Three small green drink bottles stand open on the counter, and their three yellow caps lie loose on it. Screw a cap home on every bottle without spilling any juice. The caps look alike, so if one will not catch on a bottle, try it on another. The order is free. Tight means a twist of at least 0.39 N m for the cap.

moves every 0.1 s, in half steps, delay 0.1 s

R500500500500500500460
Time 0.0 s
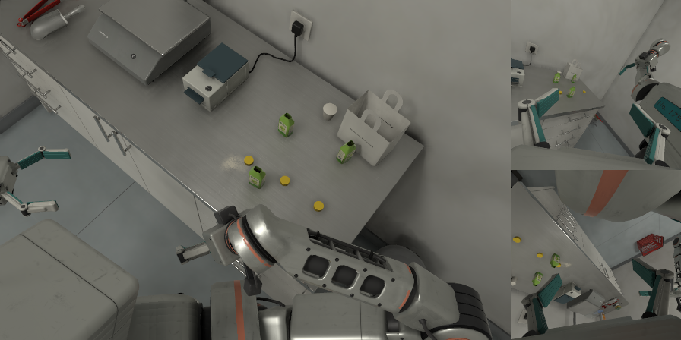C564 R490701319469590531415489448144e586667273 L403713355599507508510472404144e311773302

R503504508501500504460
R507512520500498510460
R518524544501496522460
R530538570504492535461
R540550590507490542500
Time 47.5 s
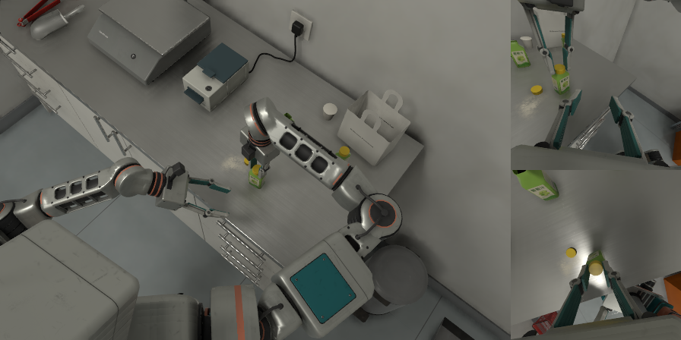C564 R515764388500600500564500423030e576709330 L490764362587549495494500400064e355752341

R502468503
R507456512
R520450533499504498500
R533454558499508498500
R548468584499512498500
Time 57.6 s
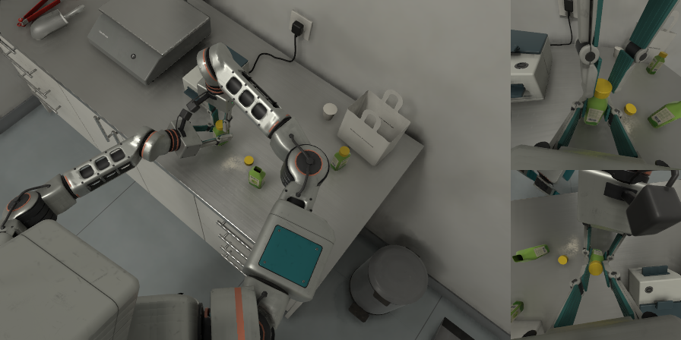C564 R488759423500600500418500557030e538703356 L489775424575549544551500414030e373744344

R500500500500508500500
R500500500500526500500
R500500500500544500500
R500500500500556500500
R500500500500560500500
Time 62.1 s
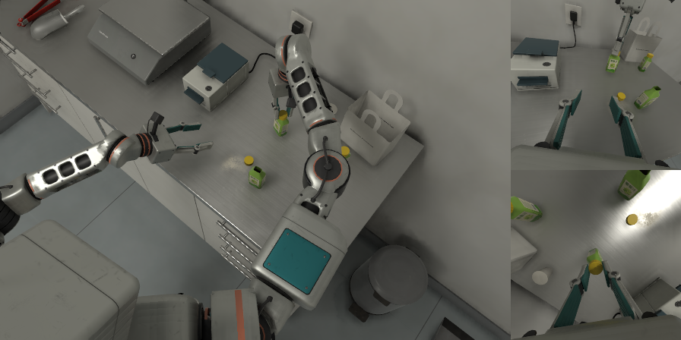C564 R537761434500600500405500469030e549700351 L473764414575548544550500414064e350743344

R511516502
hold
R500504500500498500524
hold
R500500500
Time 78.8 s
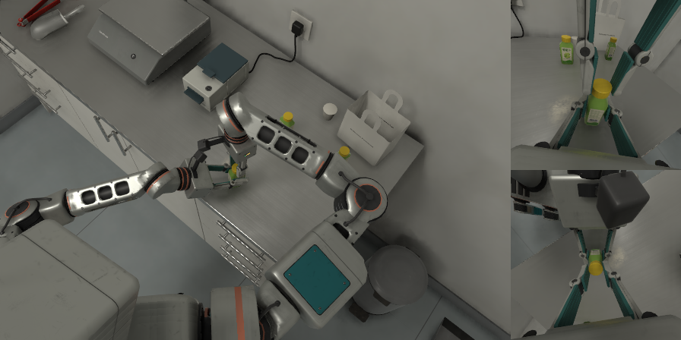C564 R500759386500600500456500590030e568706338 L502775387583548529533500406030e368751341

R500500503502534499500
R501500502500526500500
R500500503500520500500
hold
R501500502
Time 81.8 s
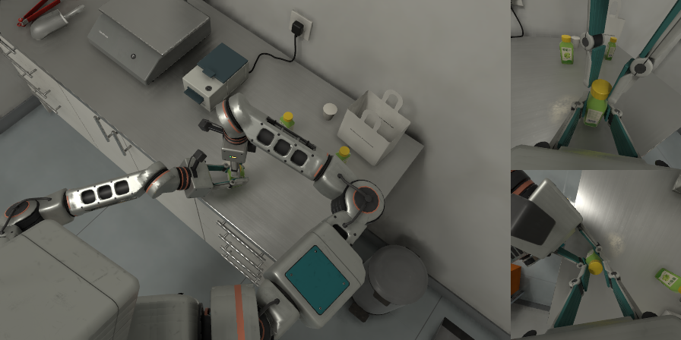C564 R500759386500600500518500598030e567710338 L502775387583548529533500406030e368751341

hold
hold
hold
R501500502 L500500500500500500500
hold
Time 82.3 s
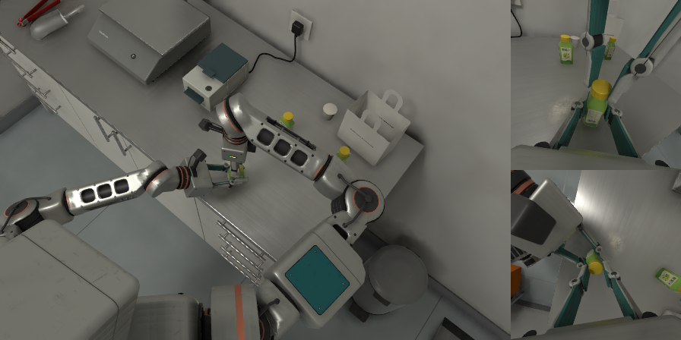C564 R500759386500600500519500598030e567710338 L502775387583548528532500405030e368750342

hold
hold
L500500500500498500534
hold
R500500500500502500500
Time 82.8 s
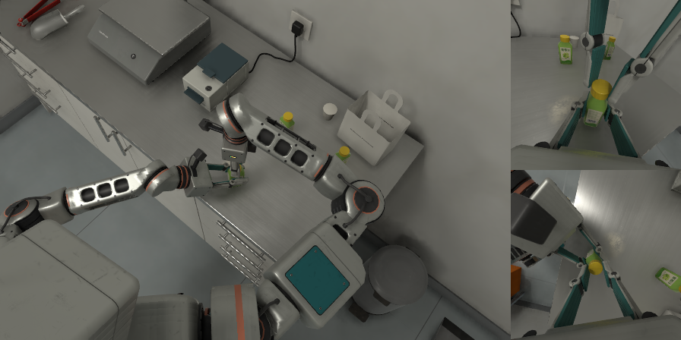C564 R500759387500600501520499598030e568710338 L502775387583548527531500405039e368750342

hold
hold
R500500500 L495496496500498500500
L486490491500494500500
R503500500500492500500 L466480485
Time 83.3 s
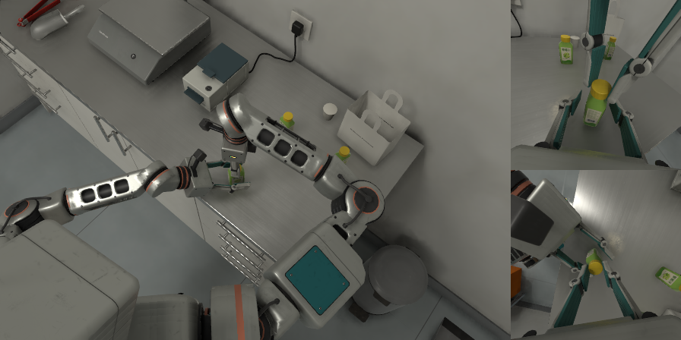C564 R500759387500600500520500598030e567710338 L501775387583548529533500406064e367751341

R506500501500476500500 L447468480
R511498502500450500500 L429458476
R517498502500420500500 L421452472
R524500502500396500500 L428458474
R528500504500382500500 L443466478
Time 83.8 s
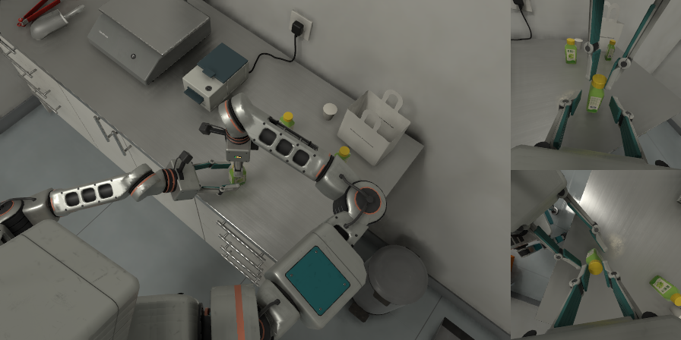C564 R502759387500600500491500600030e569708337 L490768383582548530535500406064e354750342

R530500503500376500500 L464478485
R531500504502372499500 L481488492
R530500503502370499500
R531500502502370499500
R530500503502368499500
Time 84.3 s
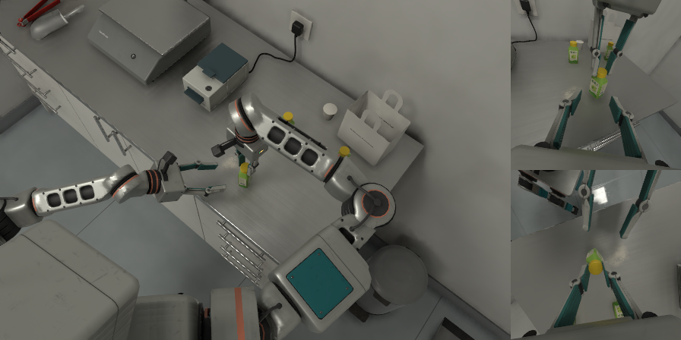C564 R509759387500600500414500552030e572704333 L484764380582548530535500406064e350749342

R532500503500368500500 L498500501
R530502503500374500500
R528506504500382500500
R521514502500404500500
R516522501502432499500
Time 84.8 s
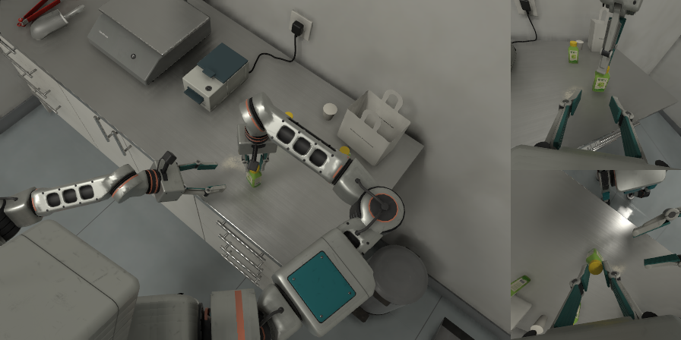C564 R514760388499600500404499472030e575701330 L484764380582548530534500406064e350749342

R508524501502460499500
R504520499
R501512502
R500506500500498500524
hold
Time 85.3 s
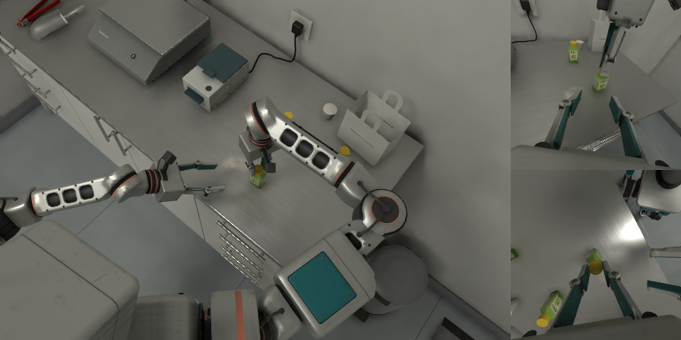C564 R515764388500600501411500455030e576702329 L484764380582548530535500406064e350749342

hold
hold
hold
R500494500
R500484500500500500510
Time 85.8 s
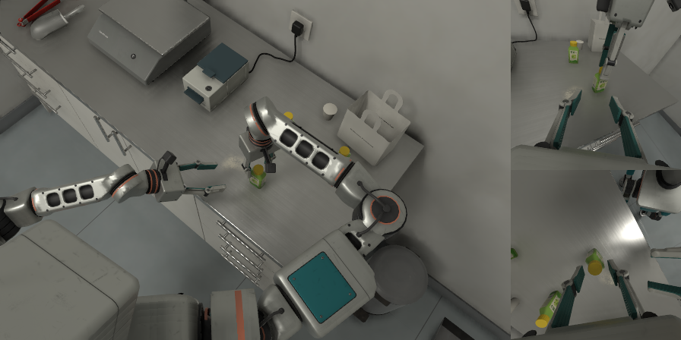C564 R515764388500600501411500455054e576702329 L484764380582548530535500406064e350749342

R500466497503498500500
R498444491509498498500
R497428480522500499500
R498418467535500496500
R498414457546500495500
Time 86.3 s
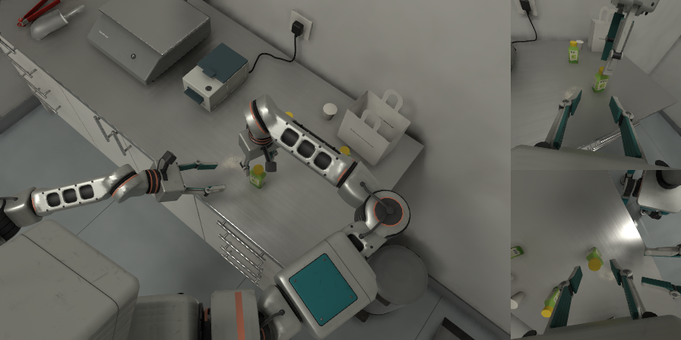C564 R515755386500600507411504455064e578699325 L484764380582548530534500406064e350749342

R497414450554500495500
R495426454549500496500
R497442462540500497500
R498464477526500498500
R499480488
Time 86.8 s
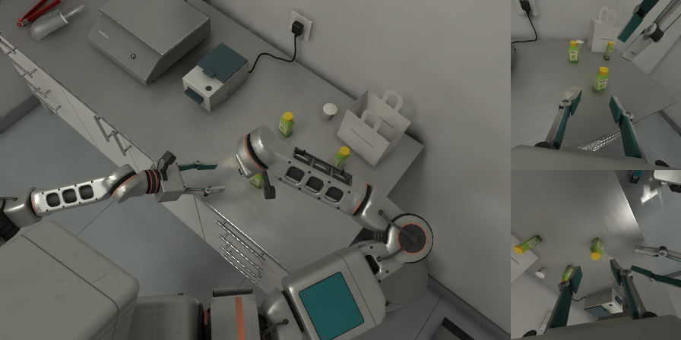C564 R514740378503592539411520459064e585697313 L484764380582548530534500406064e350749342

hold
hold
hold
hold
hold
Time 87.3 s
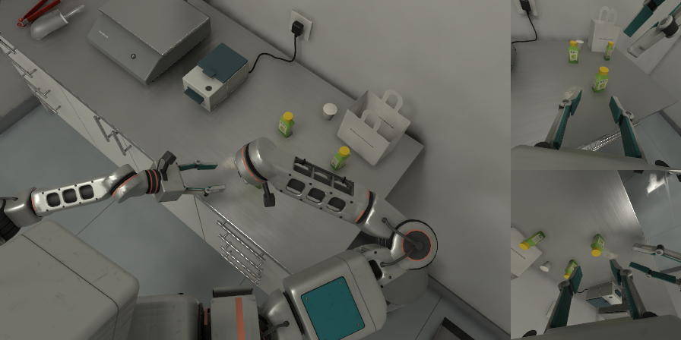C564 R514739377504591542411522460064e586697313 L484764380582548530534500406064e350749342

R500500500
hold
hold
hold
hold
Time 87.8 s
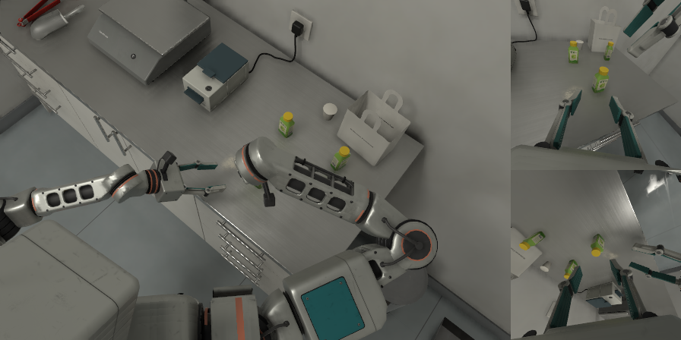C564 R514739377504591542411522460064e586697313 L484764380582548530534500406064e350749342

done
